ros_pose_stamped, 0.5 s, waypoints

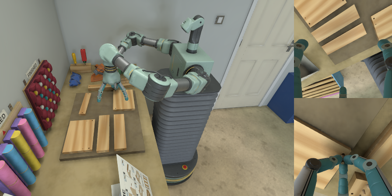R 509 -214 72, 0 0 -100, 0 -100 0, 2, tips 0 -10 145, 7 5 146, -7 5 146. L 517 199 325, 0 0 -100, 0 -100 0, 142, tips 0 82 147, 71 -41 147, -71 -41 147. Base. Camera 484 946 900, -16 -76 -63, -99 16 6
right_pose: {position: {x: 0.5090, y: -0.2142, z: 0.0721}, orientation: {x: 1.000, y: -0.001, z: -0.002, w: 0.001}}
right_gripper: {position: 0.0024}
right_thumb: {thumb_x: 0.0000, thumb_y: -0.0100, thumb_z: 0.1451}
right_index: {index_x: 0.0073, index_y: 0.0054, index_z: 0.1456}
right_middle: {middle_x: -0.0070, middle_y: 0.0049, middle_z: 0.1458}
left_pose: {position: {x: 0.5170, y: 0.1987, z: 0.3251}, orientation: {x: -1.000, y: 0.000, z: 0.001, w: 0.000}}
left_gripper: {position: 0.1421}
left_thumb: {thumb_x: 0.0000, thumb_y: 0.0820, thumb_z: 0.1466}
left_index: {index_x: 0.0711, index_y: -0.0410, index_z: 0.1465}
left_middle: {middle_x: -0.0711, middle_y: -0.0410, middle_z: 0.1465}
base: {forward: 0.0000, left: 0.0000, turn_left: 0.000}

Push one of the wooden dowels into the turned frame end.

right_pose: {position: {x: 0.5089, y: -0.2149, z: 0.0660}, orientation: {x: 1.000, y: 0.001, z: -0.001, w: -0.004}}
right_gripper: {position: 0.0000}
right_thumb: {thumb_x: 0.0000, thumb_y: 0.0006, thumb_z: 0.1393}
right_index: {index_x: -0.0057, index_y: -0.0033, index_z: 0.1366}
right_middle: {middle_x: 0.0051, middle_y: -0.0028, middle_z: 0.1379}
left_pose: {position: {x: 0.5175, y: 0.1990, z: 0.3247}, orientation: {x: -1.000, y: 0.000, z: 0.000, w: 0.000}}
base: {forward: -0.0003, left: 0.0003, turn_left: 0.000}
